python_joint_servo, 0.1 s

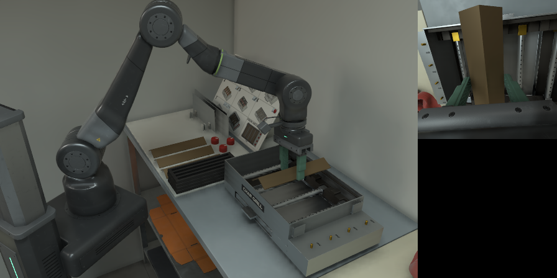R joints 53 42 68 -8 67 -20, 341 -524 1027, -7 -11 -99, 50 86 -13, 60. Torso joints 485. Base. Camera -492 -814 1603, 72 49 -48, 55 -83 -2
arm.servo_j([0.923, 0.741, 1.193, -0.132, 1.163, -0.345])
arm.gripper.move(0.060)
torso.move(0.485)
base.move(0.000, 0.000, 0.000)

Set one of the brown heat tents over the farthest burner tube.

arm.servo_j([0.992, 0.824, 1.048, -0.142, 1.209, -0.418])
arm.gripper.move(0.050)
